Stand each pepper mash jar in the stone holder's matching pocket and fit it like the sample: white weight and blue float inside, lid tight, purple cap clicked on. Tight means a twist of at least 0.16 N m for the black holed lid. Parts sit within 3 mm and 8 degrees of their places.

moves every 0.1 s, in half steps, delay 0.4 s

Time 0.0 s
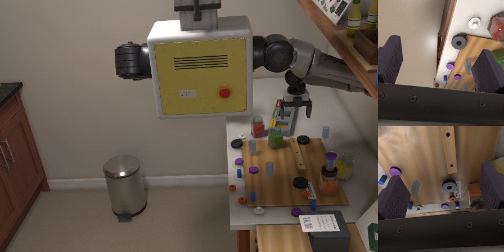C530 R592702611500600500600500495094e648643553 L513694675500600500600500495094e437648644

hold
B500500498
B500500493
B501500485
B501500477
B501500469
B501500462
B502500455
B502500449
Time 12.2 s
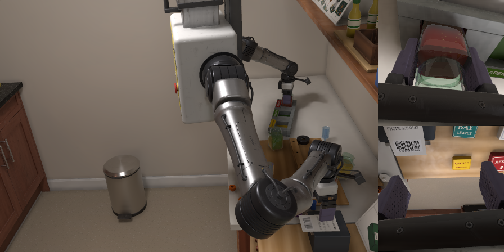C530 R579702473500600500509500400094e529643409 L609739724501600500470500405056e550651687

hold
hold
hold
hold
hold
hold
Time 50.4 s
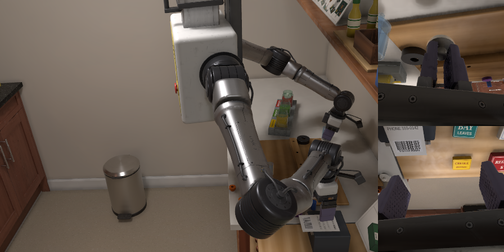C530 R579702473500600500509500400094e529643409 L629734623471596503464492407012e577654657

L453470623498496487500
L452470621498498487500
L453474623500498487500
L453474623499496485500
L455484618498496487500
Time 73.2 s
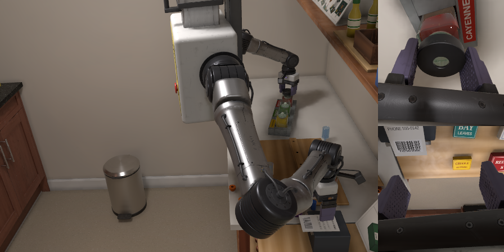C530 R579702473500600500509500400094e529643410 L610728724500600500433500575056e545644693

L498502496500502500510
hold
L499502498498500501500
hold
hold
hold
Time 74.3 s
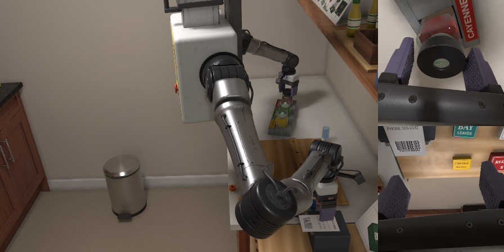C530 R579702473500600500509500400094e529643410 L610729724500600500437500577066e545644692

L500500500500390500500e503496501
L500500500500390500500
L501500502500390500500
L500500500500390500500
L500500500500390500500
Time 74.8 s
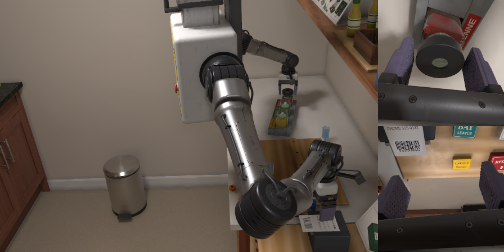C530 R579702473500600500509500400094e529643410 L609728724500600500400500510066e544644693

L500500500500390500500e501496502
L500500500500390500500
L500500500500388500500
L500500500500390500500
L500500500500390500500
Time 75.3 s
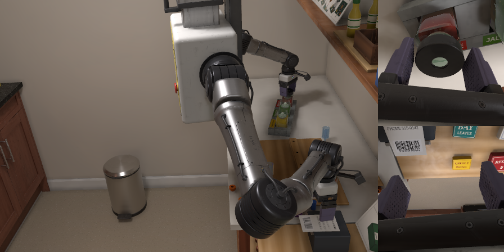C530 R579702473500600500509500400094e529643410 L609728724500600500437500422066e544644693

L500500500500390500500
L500500500500390500500e504496500
L500500500500390500500
L502498499500390500500
L500500500500390500500
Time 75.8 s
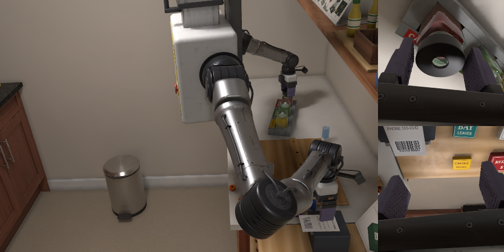C530 R579702473500600500509500400094e529643409 L610728724500600500531500405066e544644693

L500500500500390500500
L498502501500390500500e501498502
L499500498500390500500
L500500500500390500500
L500500500500390500500
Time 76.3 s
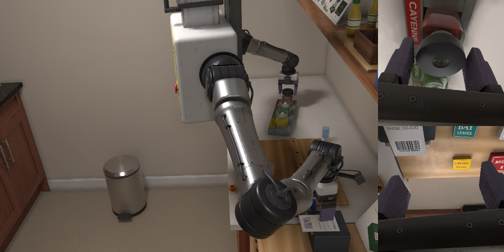C530 R579702473500600500509500400094e529643410 L610728724500600500596500473066e544644693

L500500500500390500500
L500500500500390500500e502496499
L500500500500388500500
L500500500500396500500
L500500500500434500500
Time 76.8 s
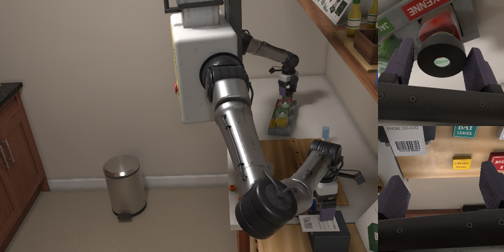C530 R579702473500600500509500400094e529643409 L609729724500600500575500566066e544644693

L500500500
hold
hold
L500500500500500500496
hold
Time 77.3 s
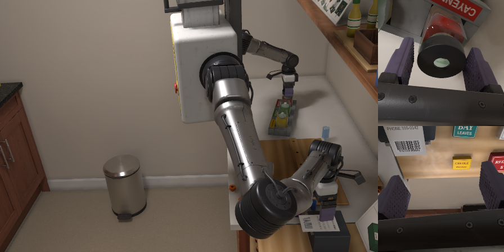C530 R579702473500600500509500400094e529643410 L609728724500600500506500600066e545644692

hold
hold
L500500500500500500496
hold
L499500498500500500496
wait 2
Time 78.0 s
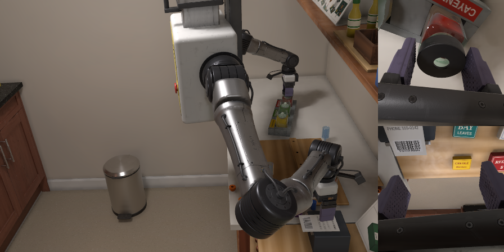C530 R579702473500600500509500400094e529643410 L610728724500600500506500600062e545644692

hold
L500502500500508500496
L500506500500524500500
L500506500500550500500
L499506498500578500500
L499506498502598499500
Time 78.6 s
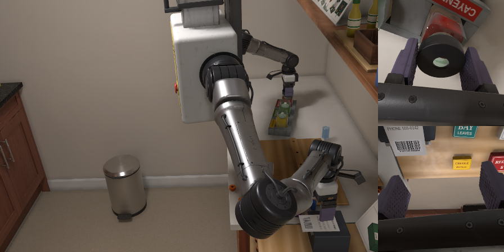C530 R579702473500600500509500400094e529643410 L609728724500600500506500600056e544644693

L499506498500606500500e502498499
L499506498500608500500
L499506498500606500500
L499506498500606500500
L499504498500608500500
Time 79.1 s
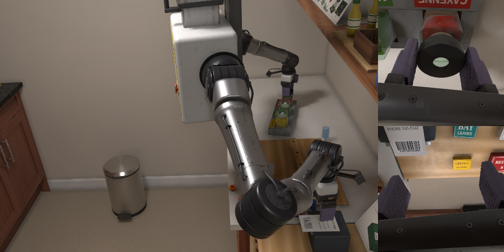C530 R579702473500600500509500400094e529643410 L610729724500600500554500584056e544644692

L499504498500608500500
L499504498500606500500e503496501
L499504498500606500500
L499504498500608500500
L499504498500606500500
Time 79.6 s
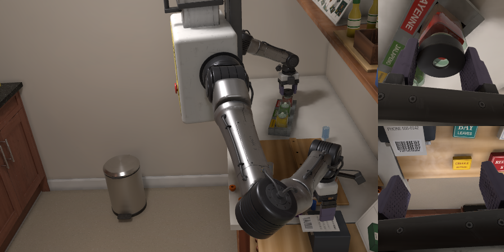C530 R579702473500600500509500400094e529643409 L610729724500600500600500505056e545644692

L499504498500606500500
L499504498498606501500
L499502498498608501500
L499502498500606500500e503496501
L499502498500606500500
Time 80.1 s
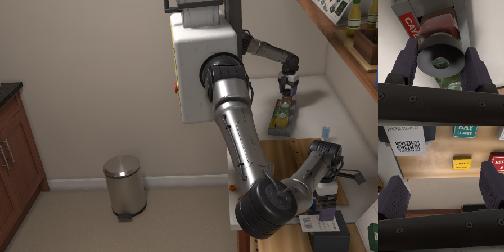C530 R579702473500600500509500400094e529643409 L610729724500600501562501422056e545644692

L499502498500606500500
L499502498500606500500
L499502498498606501500
L499502498498606501500
L499502498500606500500e503496501
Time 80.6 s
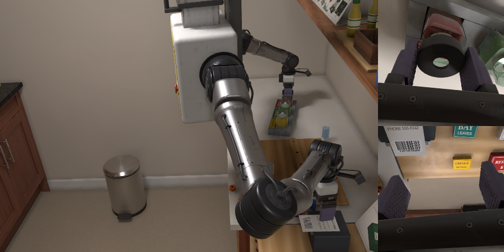C530 R579702473500600500509500400094e529643410 L610729724500600501472501404056e545644692

L499502498500608500500
L499500498500594500500
L500502496500572500500
L499502498500542500500
L500500500500520500500
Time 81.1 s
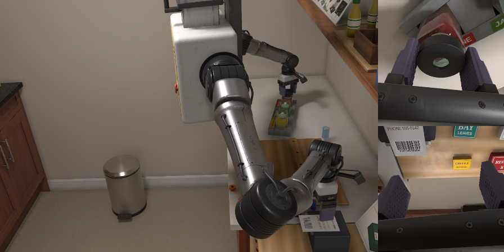C530 R579702473500600500509500400094e529643410 L610729724500600500406501466056e544644692

hold
hold
L500500500500504500518
hold
hold
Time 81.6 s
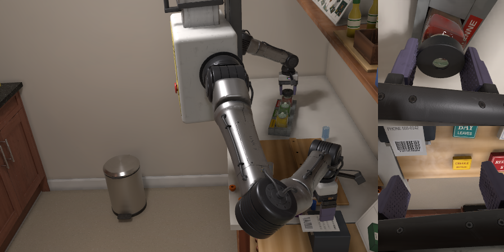C530 R579702473500600500509500400094e529643410 L609729724500600500401500517056e544644692

hold
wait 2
L500496500
L499478498
L496458495500496500500
L480454483500484500500
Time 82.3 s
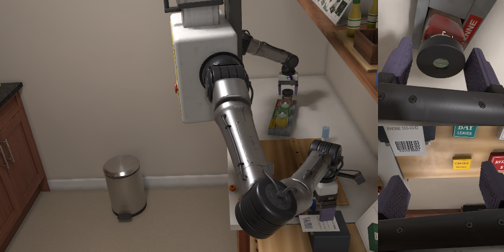C530 R579702473500600500509500400094e529643410 L609729724500600500402500518074e545644692

L465464464499470498500
L445482442498456496500
L431496427497444495500
L420506414496434493500
L414508406496428491500
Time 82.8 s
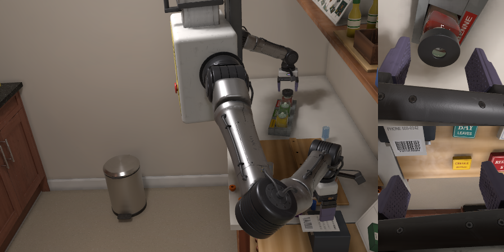C530 R579702473500600500509500400094e529643410 L608722722500600500401500514074e539639696

L411510403494426492500
L411512403492424493500
L411520403492426493500
L414528406492430493500
L415532408492436493500
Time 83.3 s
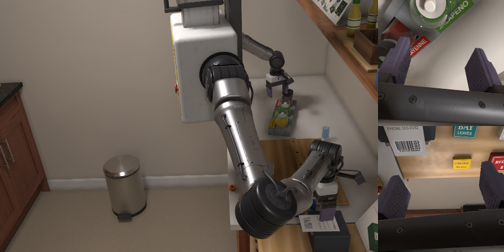C530 R579702473500600500509500400094e529643410 L590721703506600501407506464074e519629704

L414534406492444493500
L412534405492464493500
L412534405495484494500
L412534405499496494500e501536493
L414534406501500493500
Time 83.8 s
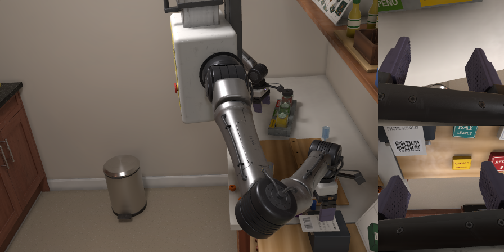C530 R579702473500600500509500400094e529643410 L568726679513599501447508416074e509624706

L420532410500500491500
L425532419499500494500
L449536445
L475538472499500498500
L494526492
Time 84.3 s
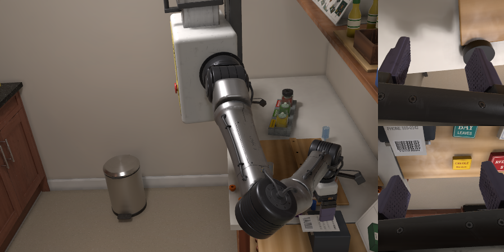C530 R579702473500600500509500400094e529643410 L545735655519598501461508408074e508632705

L497510499
L498502501
hold
L502502499
L504514500499500498500
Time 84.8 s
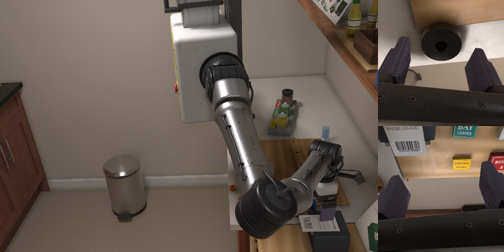C530 R579702473500600500509500400094e529643410 L533743642523597500462509408074e507644701

L507528501496500497500
L507536501
L507532501498500501496
L504520500500500500500
hold
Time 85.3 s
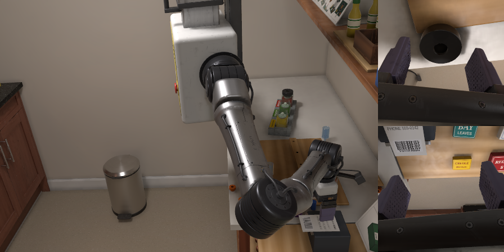C530 R579702473500600500509500400094e529643410 L534745642523597500462509408074e507645701

hold
L500500500500500500496
hold
L500500500500500500496
hold
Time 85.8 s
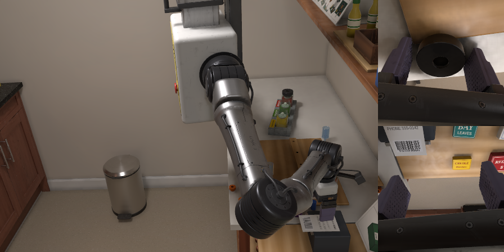C530 R579702473500600500509500400094e529643410 L535751642524597498462508408070e508649699

L500500500500500500496
hold
L500500500500500500496
hold
L500500500500500500496
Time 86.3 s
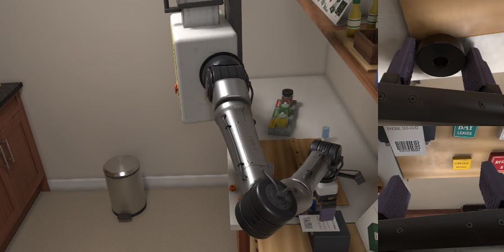C530 R579702473500600500509500400094e529643410 L535751642524597498462508408058e508649699

hold
L501498502
L504480505
L512458510
L533448526500500504500
L553450545501500506500
L575450562499494507500
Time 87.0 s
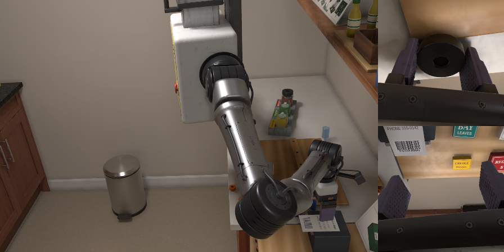C530 R579702473500600500509500400094e529643410 L535751642523597498462508408055e507649699

L583448571497486508500
L588448575495468509500
L588448575494450510500
L587448573491440509500
L587450573491436509500
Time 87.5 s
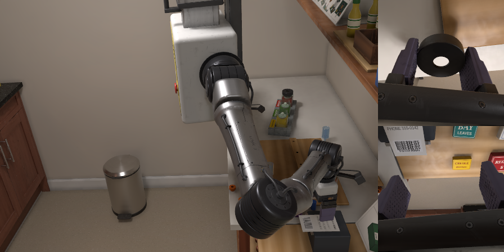C530 R579702473500600500509500400094e529643410 L547738653519598499464506407055e509637703

L588456575494434510500
L590464576494434510500
L593478577495432509500e544512494
L594490579496430511500e555526489
L590496576498434510500
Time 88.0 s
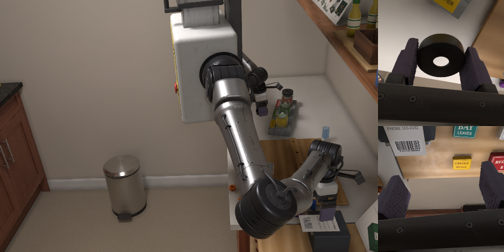C530 R579702473500600500509500400094e529643409 L570724672511599499511498401055e511627706

L580502568500438509500
L560512551503454505500
L537520531502472504500
L515518513
L503510505
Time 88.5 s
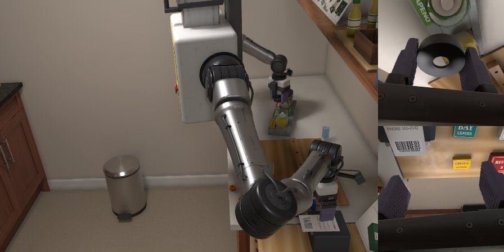C530 R579702473500600500509500400094e529643410 L594720692502600499566498425055e522631704

L499504503502500499500
hold
L499500498
hold
L499502498498500501500
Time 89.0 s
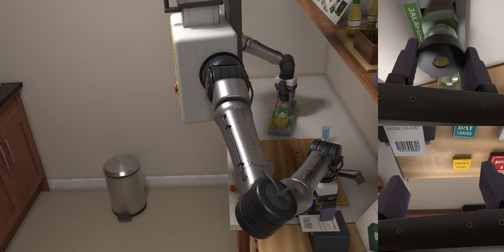C530 R579702473500600500509500400094e529643410 L601723698500600500578500438055e530637700

L499506498
L499510498
L500512500
L500514500
L500516500
L500516500
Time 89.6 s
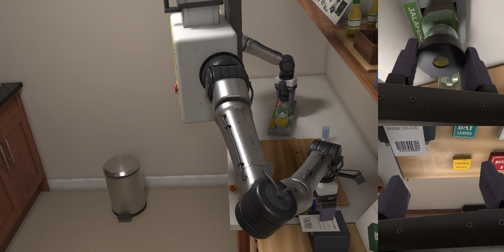C530 R579702473500600500509500400094e529643410 L601724698500600500578500438055e530637700

L500516500500504500500
L500510500500538500500
L500508500500578500500
L500508500500602500500
L500508500500608500500e506496499
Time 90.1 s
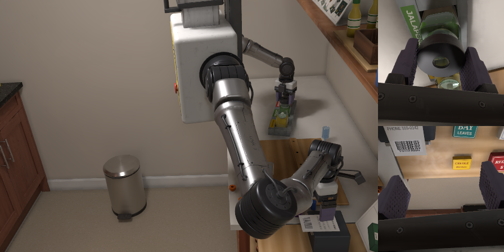C530 R579702473500600500509500400094e529643410 L601727697500600500578500438055e531639699

L500508500500608500500
L500508500500608500500
L499508498502608499500
L499506498502608499500
L499506498500608500500
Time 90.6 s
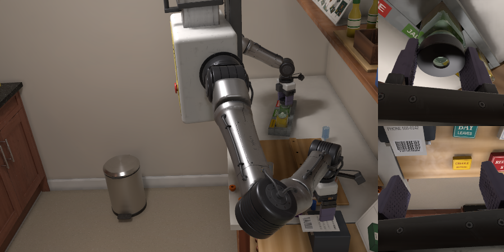C530 R579702473500600500509500400094e529643410 L601728698500600500525500403055e531639699

L499506498500608500500
L499506498500608500500e504496500
L499506498500610500500
L499506498500610500500
L499506498500608500500
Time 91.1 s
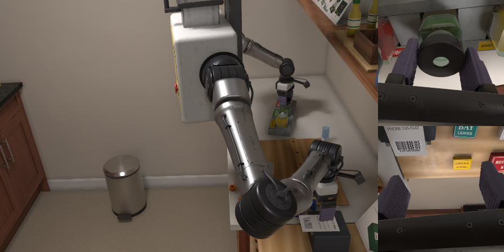C530 R579702473500600500509500400094e529643410 L601728698500600500436500423055e531639699

L499504498500608500500
L499504498500608500500
L499504498500608500500e504494500
L499504498500608500500
L499504498500608500500
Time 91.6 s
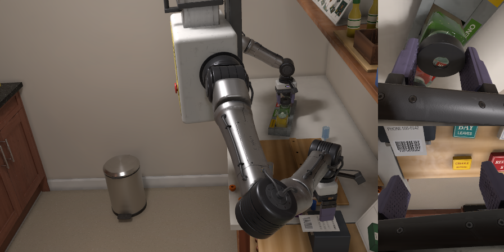C530 R579702473500600500509500400094e529643410 L601728698500600500400500509055e532638699

L499504498500602500500
L499504498500570500500
L499504498500530500500
hold
hold
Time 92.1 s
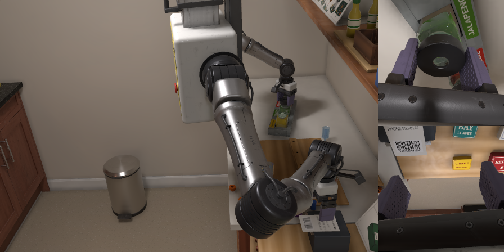C530 R579702473500600500509500400094e529643410 L601728698500600500450500587055e533637699

L497502499
L497502499500500500510
hold
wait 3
L502498499
L503498501500494500500
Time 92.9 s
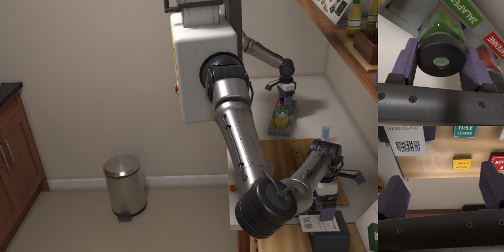C530 R579702473500600500509500400094e529643410 L601728698500600500479500598055e533637700

L500500500500456500500
L500500500500416500500
L500500500500394500500e503496501
L500500500500390500500
L501498502500390500500
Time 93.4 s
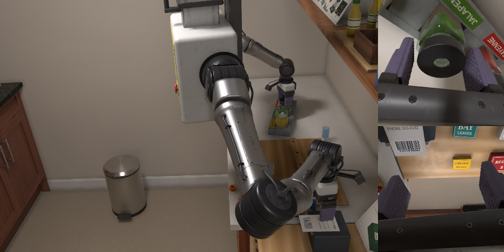C530 R579702473500600500509500400094e529643410 L601728697500600500478500597065e533637699

L500500500500390500500
L500500500500390500500
L500500500500390500500
L500500500500390500500
L500500500500388500500
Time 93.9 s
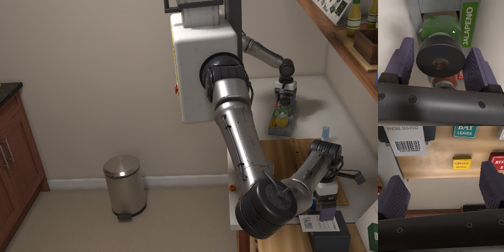C530 R579702473500600500509500400094e529643409 L601728697500600500411500545065e533637700

L500500500500390500500e500500500
L500500500500390500500
L500500500500390500500
L500502500500390500500
L500500500500390500500
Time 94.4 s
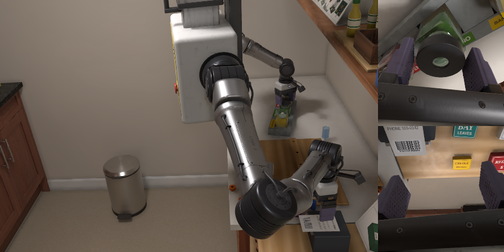C530 R579702473500600500509500400094e529643409 L601728698500600500413500450065e532639699

L500500500500390500500e500500500
L500500500500390500500
L500500500500390500500
L500500500500390500500
L500500500500390500500
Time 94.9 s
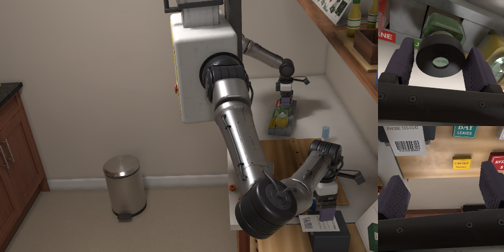C530 R579702473500600500509500400094e529643409 L601728698500600500494500400065e531639699

L502500499500390500500e500500500
L499500498500390500500
L500500500500390500500
L498500501500390500500
L500500500500390500500
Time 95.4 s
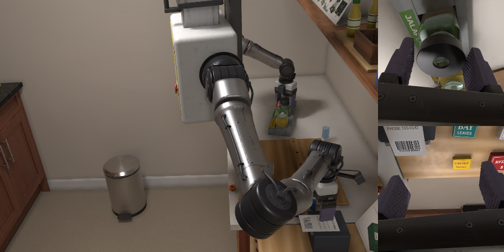C530 R579702473500600500509500400094e529643410 L601728698500600500580500440065e531640699

L500500500500390500500
L500500500500390500500e500500500
L500500500500396500500
L502498499500434500500
L500502500500474500500
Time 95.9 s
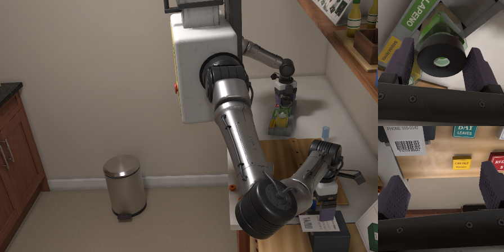C530 R579702473500600500509500400094e529643409 L601728698500600500594500534065e530641699

hold
L500500500500500500496
hold
hold
hold
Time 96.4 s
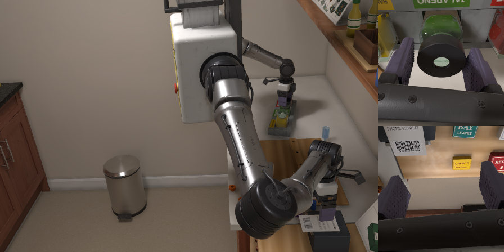C530 R579702473500600500509500400094e529643409 L601728697500600500551500586065e530642699

hold
L500500500500500500496
hold
L500500500500500500496
hold
hold
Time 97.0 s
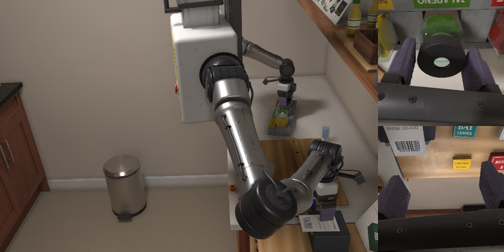C530 R579702473500600500509500400094e529643409 L601728697500600500551501586061e530642699

L500500500500504500500
L500504500500516500496
L500506500500534500500
L499506498502566499500
L499506498502596499500
